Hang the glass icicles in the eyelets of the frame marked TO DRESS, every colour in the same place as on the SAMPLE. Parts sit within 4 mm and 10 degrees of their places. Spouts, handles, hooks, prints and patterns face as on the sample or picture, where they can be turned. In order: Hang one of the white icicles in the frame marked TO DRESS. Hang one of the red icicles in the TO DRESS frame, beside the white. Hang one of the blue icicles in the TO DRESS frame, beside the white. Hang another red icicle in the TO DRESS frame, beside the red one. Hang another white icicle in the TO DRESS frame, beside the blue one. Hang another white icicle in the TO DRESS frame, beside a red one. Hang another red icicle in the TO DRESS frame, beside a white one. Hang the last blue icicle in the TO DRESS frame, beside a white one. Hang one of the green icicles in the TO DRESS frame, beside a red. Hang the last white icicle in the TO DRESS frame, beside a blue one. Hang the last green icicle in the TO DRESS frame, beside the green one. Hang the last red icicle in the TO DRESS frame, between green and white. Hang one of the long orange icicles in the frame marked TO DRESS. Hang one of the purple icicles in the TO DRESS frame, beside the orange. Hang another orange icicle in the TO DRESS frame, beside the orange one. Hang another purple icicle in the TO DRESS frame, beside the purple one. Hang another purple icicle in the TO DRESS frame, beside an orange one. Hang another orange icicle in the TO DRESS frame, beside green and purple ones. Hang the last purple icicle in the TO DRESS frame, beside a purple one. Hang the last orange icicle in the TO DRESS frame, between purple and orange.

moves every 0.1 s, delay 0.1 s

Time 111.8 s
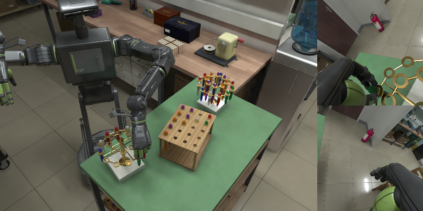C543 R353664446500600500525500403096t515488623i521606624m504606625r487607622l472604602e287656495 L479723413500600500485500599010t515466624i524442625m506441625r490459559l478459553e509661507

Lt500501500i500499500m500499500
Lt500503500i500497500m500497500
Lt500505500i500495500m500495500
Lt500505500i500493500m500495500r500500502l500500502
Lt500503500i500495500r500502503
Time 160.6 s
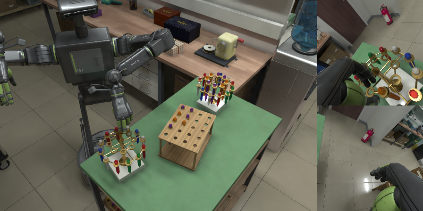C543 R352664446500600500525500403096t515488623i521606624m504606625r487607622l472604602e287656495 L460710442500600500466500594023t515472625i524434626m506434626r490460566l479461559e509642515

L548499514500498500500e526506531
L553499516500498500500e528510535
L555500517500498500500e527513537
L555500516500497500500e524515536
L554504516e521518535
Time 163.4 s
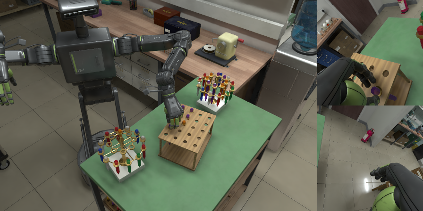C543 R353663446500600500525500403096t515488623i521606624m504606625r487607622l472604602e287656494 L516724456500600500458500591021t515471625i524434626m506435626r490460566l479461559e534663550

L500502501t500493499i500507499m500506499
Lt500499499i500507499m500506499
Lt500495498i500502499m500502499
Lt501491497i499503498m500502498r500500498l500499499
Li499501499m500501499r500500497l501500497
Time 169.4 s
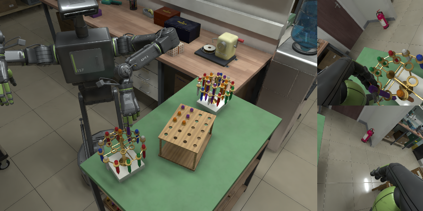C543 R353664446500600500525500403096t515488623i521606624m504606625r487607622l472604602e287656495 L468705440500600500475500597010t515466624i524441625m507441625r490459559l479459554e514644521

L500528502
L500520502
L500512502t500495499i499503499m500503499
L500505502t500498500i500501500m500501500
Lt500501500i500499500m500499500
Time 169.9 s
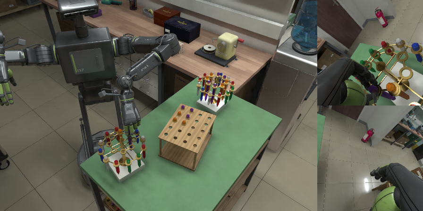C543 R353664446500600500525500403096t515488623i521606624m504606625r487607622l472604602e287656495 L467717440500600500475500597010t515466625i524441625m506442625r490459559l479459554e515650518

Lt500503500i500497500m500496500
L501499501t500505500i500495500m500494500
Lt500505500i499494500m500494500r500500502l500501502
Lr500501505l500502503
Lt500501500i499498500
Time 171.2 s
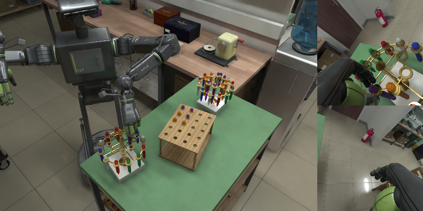C543 R353664446500600500525500403096t515488623i521606624m504606625r487607622l472604602e287656495 L467717440500600500475500597023t515472625i523434626m506434625r490460566l479461560e515650518

L505479505500499500500
L513480508
L525487514500498500500e513497522
L536495519500497501500e519502529
L544499524500496501500e523508536
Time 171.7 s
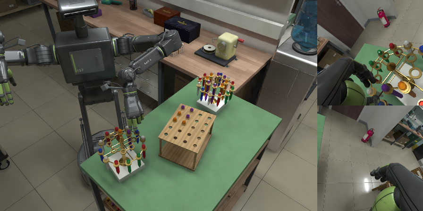C543 R352664446501600500525500403096t515488623i521606624m504606625r487607622l472604602e287656495 L473709443500600500473501596023t515472625i523434626m506434625r490460566l479461560e518648524

L549499527500496500500
L550500528501496500500
L550500527500496500500
L549504526500496500500e515519540
L548509526501496500500e512520538
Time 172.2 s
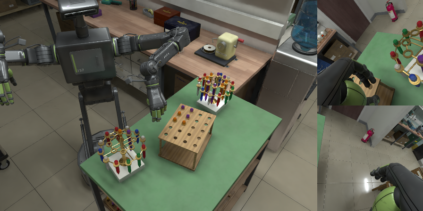C543 R353663446500600500525500403096t515488623i521606624m504606625r487607622l472604602e287656495 L499709456499600499466500594023t515472625i523434626m506434625r490460566l479461560e531655546

L543516523500496500500e509521534
L538523520500497499500
L527520515500498499500
L517513510500498500500
L507506505
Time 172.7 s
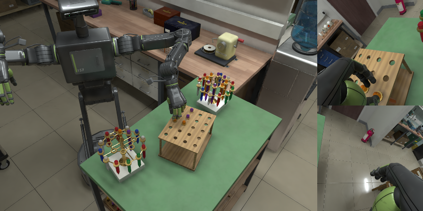C543 R353663446500600500525500403096t515488623i521606624m504606625r487607622l472604602e287656494 L521718467500600500460500592023t515472625i523434626m506434625r490460566l479461560e536666563

hold
hold
hold
hold
hold
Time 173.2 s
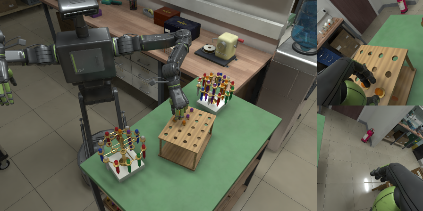C543 R353663446500600500525500403096t515488623i521606624m504606625r487607622l472604602e288656494 L523719468500600500459500591023t515472625i523434626m506434625r490460566l479461560e536668564

L499498500
L498498500
hold
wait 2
L500503501
L500507501
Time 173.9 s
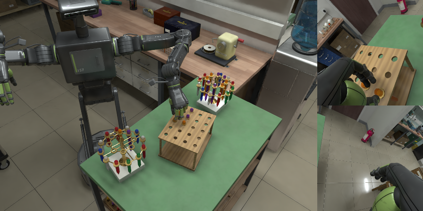C543 R353663446500600500525500403096t515488623i521606624m504606625r487607622l472604602e287656494 L523719467500600500459500591023t515472625i523434626m506434625r490460566l479461560e536667564

L500511501
L500512501t500493500i500506500m501504501
L500510501m501504501
L500506501i500506500m500505500
L500502501t500494499i500506499m500507499
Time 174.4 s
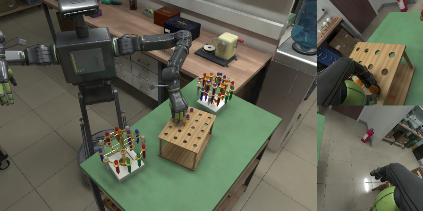C543 R353663446500600500525500403096t515488623i521606624m504606625r487607622l472604602e287656494 L523725467499600500459500591014t515467625i523439626m507438626r490460566l479461560e536669564

Lt500499499i500501499m500506499
Lt501496499i500502499m500502499
Lt501491497i499503499m500503498r500500498l500499498
Lt501492498i500503500m500501499r500500497l501500497
Lm500502499
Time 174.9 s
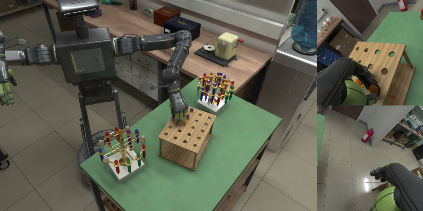C543 R353663446500600500525500403096t515488623i521606624m504606625r487607622l472604602e287656494 L523726467500600500459500591012t515466625i524440625m507439626r490460565l478461559e536669564

L499498501r500500497l500500498
L499492500t501494499i499503499l500499498
L499483500
L499468501t501495499i499504498r500499498
L499455502
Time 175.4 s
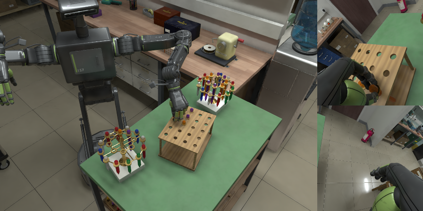C543 R353664446500600500525500403096t515488623i521606624m504606625r487607622l472604602e288656494 L523721467500600500459500591011t515465625i524439626m507440625r490460562l479460555e536668564

L499447501
L499445501
L497445500t501494498i499505499m500502499l500500499
L494446499r500500499e495477490
L489449496500501500500e493473487
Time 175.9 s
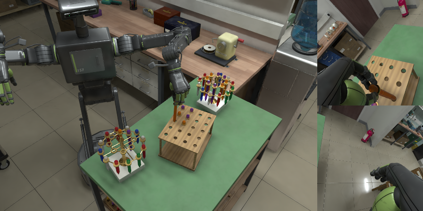C543 R353663446500600500525500403096t515488623i521606624m504606625r487607622l472604602e287656494 L522693467499600500459500591010t515465625i524440626m507440625r490459560l479460555e535663563

L482455493500502500500l500499499
L474466490500503499500
L468477487500503499500
L461488483500504500500
L455496480500505500500e487480473
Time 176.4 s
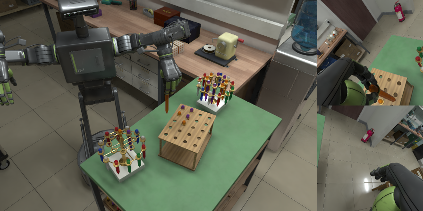C543 R353663446500600500525500403096t515488623i521606624m504606625r487607622l472604602e287656494 L510675462500600500463500593010t514466624i524440626m507441625r490459560l478459554e531650554

L452499479500505500500e484480471
L451498479500504500500e482481469
L451499479500504500500e480483468
L451498479499505500500e478485468
L451498479499505501500e475486468
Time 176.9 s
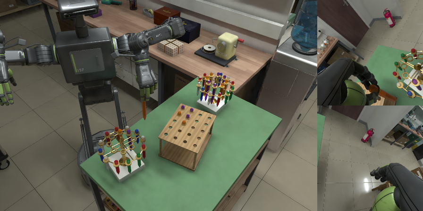C543 R353664446500600500525500403096t515488623i521606624m504606625r487607622l472604602e287656495 L483675450501600500472500596010t514466624i524440626m507441625r490459560l478459554e521639538

L452499480500505501500
L455499480500504500500
L458498481499504500500
L464498484499504500500e475493477
L470499488499503500500t502494498i498505498r499499499
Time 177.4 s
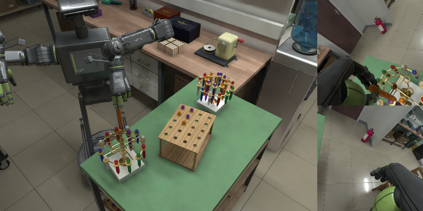C543 R353664446500600500525500403096t515488623i521606624m504606625r487607622l472604602e287656495 L458675438500600500480500598010t514466624i524440626m507441625r490459560l478459554e507634521

L478502492500502500500
L485507495
L493511497499501501500
L498514500
L501512502
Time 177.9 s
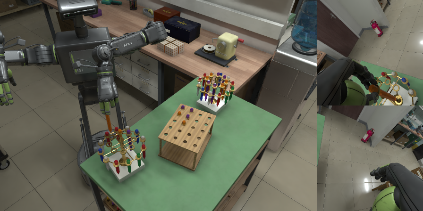C543 R352664446500600500525500403096t515488623i521606624m504606625r487607622l472604602e287656495 L448679434500600500483500599010t515466624i523440625m507441625r490458559l478459554e500633514

L501507501
L501503501
hold
hold
L501499502
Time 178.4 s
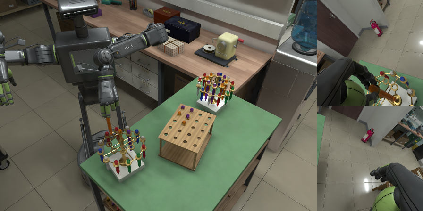C543 R352664446500600500525500403096t515488623i521606624m504606625r487607622l472604602e287656495 L448682434500600500483500599010t515466624i523440625m507441625r490458559l478459554e500635513

hold
L501501502
L502503501
L502504501
L502505501
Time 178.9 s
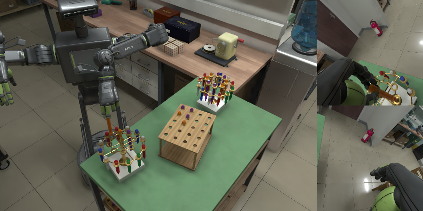C543 R353664446500600500525500403096t515488623i521606624m504606625r487607622l472604602e287656495 L449683434500600500483500599010t515466624i523440625m507441625r490458559l478459554e501635513

L501506502
L501506502
L501504502
L501501501500500500500e497498500
hold
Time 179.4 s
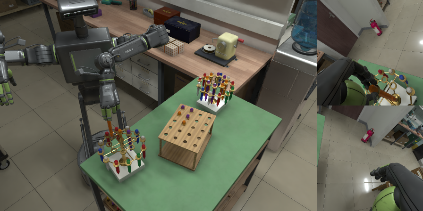C543 R353664446500600500525500403096t515488623i521606624m504606625r487607622l472604602e287656495 L449687434500600500483500599010t515466624i523440625m507441625r490458559l478459554e501636513

hold
L500498502
hold
L501499502
L502499502
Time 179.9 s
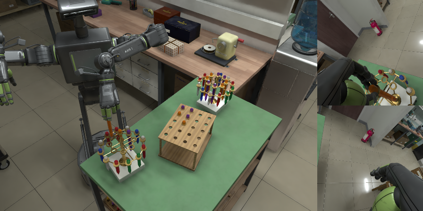C543 R353664446500600500525500403096t515488623i521606624m504606625r487607622l472604602e287656495 L449686434500600500483500599010t515466624i523440625m507441625r490458559l478459554e501636513

Lt500494499m499500500
hold
hold
L501506502
L501515503
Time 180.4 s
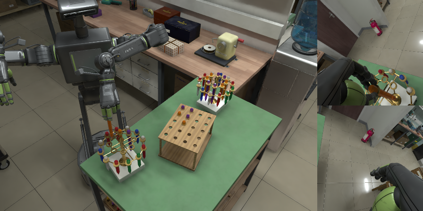C543 R353664446500600500525500403096t515488623i521606624m504606625r487607622l472604602e287656494 L449687434500600500483500599010t514466625i523440625m506440625r490458559l478459554e501636513

L501528503
L501537502
L501541502e502514491
L501540503
L500536503
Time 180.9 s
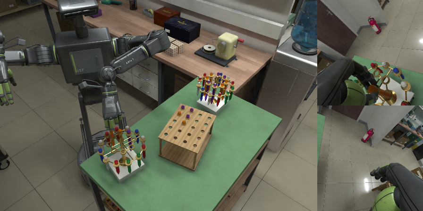C543 R353663446500600500525500403096t515488623i521606624m504606625r487607622l472604602e287656495 L449705435500600500483500599010t514466625i523440625m506440625r490458559l478459554e503641511

L501530503
L501520502
L501511502t501495499i500504499
L501504502t500498500i500501500
L501501502t500501500i500499500m500499500
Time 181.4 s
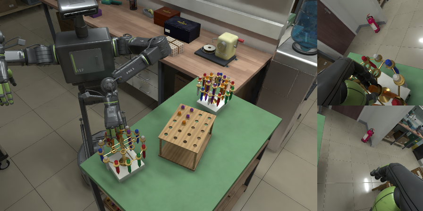C543 R352664446500600500525500403096t515488623i521606624m504606625r487607622l472604602e287656495 L449717436500600500483500599011t514466625i524440626m506440625r490458559l478459554e504648507

Lt500503500i499497500m500497500
Lt500505500i499495500m500494500
Lt501506499i500495499m500495500r500501503l500500502
Lr500502503
Lt501502500i501499500r500502504l501502503
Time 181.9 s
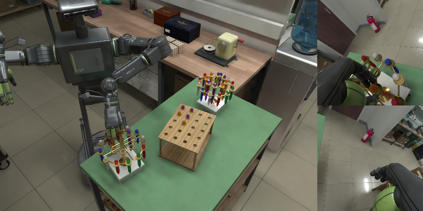C543 R353664446500600500525500403096t515488623i521606624m504606625r487607622l472604602e287656495 L449717436500600500483500599021t514471624i523434625m506435625r490459560l478459554e504648507

Lr500501503l501502503
Lm501500500l501501503
Li500501500r500500502
Lr500500502l500500502
hold
L501497501
L501491501
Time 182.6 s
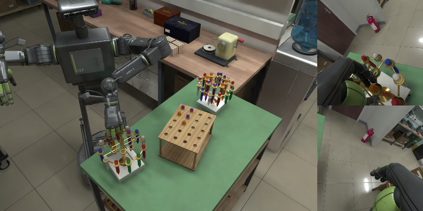C543 R353664446500600500525500403096t515488623i521606624m504606625r487607622l472604602e287656495 L449717436500600500483500599023t515472625i524434625m507434625r490460566l478461559e504648507

L502484502e498490504
L507479505500499500500
L514479508
L527486513500497500500
L539494517500496500500
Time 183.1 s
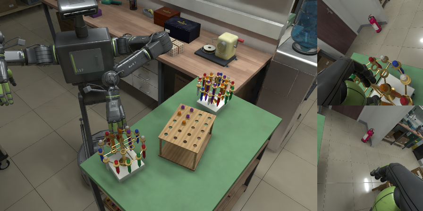C543 R352664446501600500525500403096t515488623i521606624m504606625r487607622l472604602e287656495 L453709437500600500482500598023t515472625i524434625m507434625r490460566l478461560e506644511

L547499521500495500500
L550500523500495500500e529506535
L552500523500495500500e527508537
L551499523500495500500e525510538
L551499523501494500500e523513539
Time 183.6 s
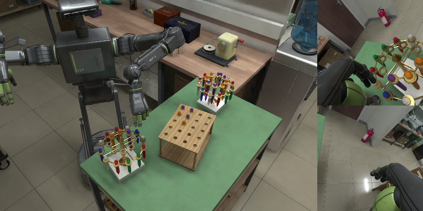C543 R353663446500600500525500403096t515488623i521606624m504606625r487607622l472604602e287656495 L479709448500600500473500596023t515472625i524434625m507434625r490460566l478461560e521647529

L551499523500494500500e520515539
L551500523500495500500e518517540
L551499522500495500500
L552499522501494500500
L551500523501494499500
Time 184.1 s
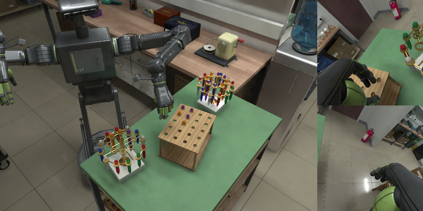C543 R353663446500600500525500403096t515488623i521606624m504606625r487607622l472604602e287656495 L507708459499600500463500593023t515472625i524434625m507434625r490460566l478461560e532656550

L550504522500495499500
L548509521500495500500
L544517519500495500500
L538522517500496499500
L527519513500497499500
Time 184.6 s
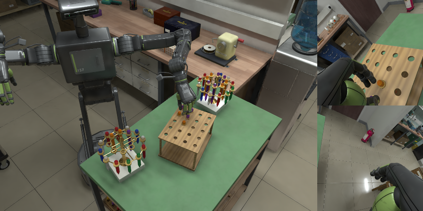C543 R353663446500600500525500403096t515488623i521606624m504606625r487607622l472604602e287656494 L534714470500600500454500589023t515472625i524434625m507434625r490460566l478461560e536668567

L516512508500498500500
L507505504
L501501501
hold
hold
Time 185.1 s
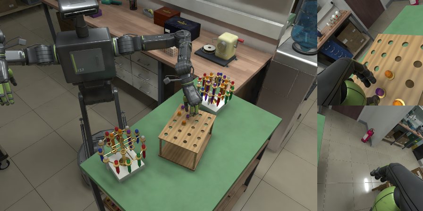C543 R353663446500600500525500403096t515488623i521606624m504606625r487607622l472604602e287656494 L540719473500600500452500588023t515472625i524434625m507434625r490460566l478461560e536672571

hold
hold
hold
L498498500
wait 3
L499503501
L499507501
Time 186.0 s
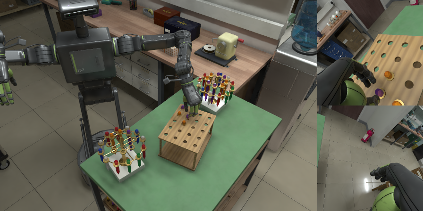C543 R353663446500600500525500403096t515488623i521606624m504606625r487607622l472604602e287656494 L540719473500600500452500588023t515472625i524434625m507434625r490460566l478461560e536672571

L499511501
L499512501t500494500i500505500m500505500
L499510501
L499506501t500494500i500505500
L499502501t500494500i500506500m500505500
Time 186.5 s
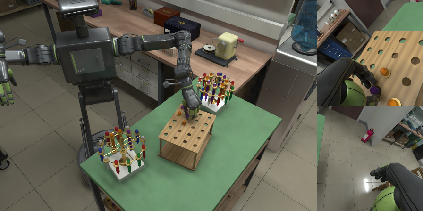C543 R353663446500600500525500403096t515488623i521606624m504606625r487607622l472604602e287656494 L540725473500600501452500588016t515469625i524438626m507438625r490460566l478461560e536673571

Lt500499499m500505500
Li500501499
Lt501493498i499502499m500500499
Lt501489498i499502499m499500499r500499498l501500498
Lt501489498r500500497
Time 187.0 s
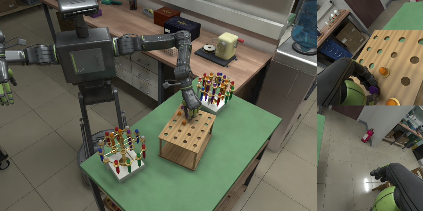C543 R353663446500600500525500403096t515488623i521606624m504606625r487607622l472604602e287656494 L540726473500600500452500588011t515469625i524441625m507443625r490460566l478461560e536673571

L500498501t501492498i499504499l501500497
L500491501r500500497
L500481501t500493498m500502499r500500497l500500498
L499465501
L499451501i499505498r500499498l500499498
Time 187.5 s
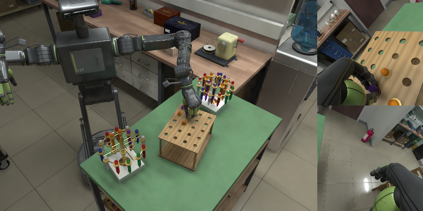C543 R353664446500600500525500403096t515488623i521606624m504606625r487607622l472604602e288656494 L540722473500600500452500588010t515465625i524440626m506441625r490460562l479461556e536672571

L498443501
L498442501
L496444499
L492448496500501500500r500499499l500500499
L486457492500502500500e496476485
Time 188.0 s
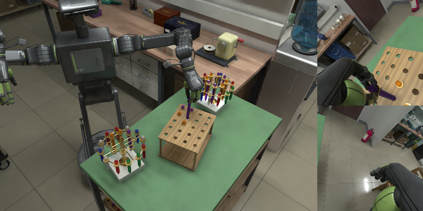C543 R353663446500600500525500403096t515488623i521606624m504606625r487607622l472604602e287656494 L539694472500600500452500588010t514465625i524440625m506441625r490459560l478460554e536666568

L479468488500503499500
L471481483500503499500
L464492478500504500500
L458497474500505500500
L455498471500506500500
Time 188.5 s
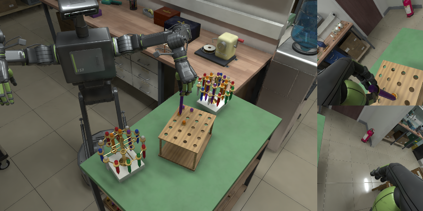C543 R353663446500600500525500403096t515488623i521606624m504606625r487607622l472604602e288656494 L526680464500600500457500590010t514465625i524440625m506441625r490458559l478460553e533656558

L453499470500506500500e488481468
L452498470499506500500e485481467
L452498470499506500500e483484465
L453499471500506500500e480485464
L454498471500506500500e478487464
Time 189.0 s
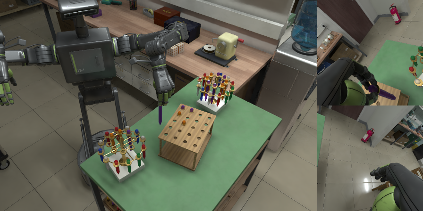C543 R353664446500600500525500403096t515488623i521606624m504606625r487607622l472604602e287656494 L501680448501600500467500594010t514465625i524440625m506441625r490458559l478460553e526646540

L457498472499506500500e478490466
L461498476499505501500e479493470
L468499480499504500500e480494475
L476500486499503500500
L484500491499502500500
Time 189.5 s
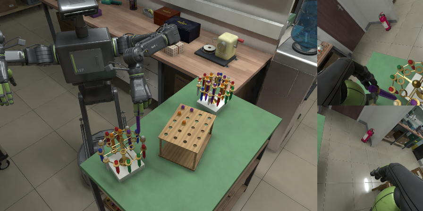C543 R353664446500600500525500403096t515488623i521606624m504606625r487607622l472604602e287656495 L479680433500600500477500597010t514465625i524440625m506441625r490458559l478460553e514641523

L491501495
L497502498
L500502501
L501502502
hold
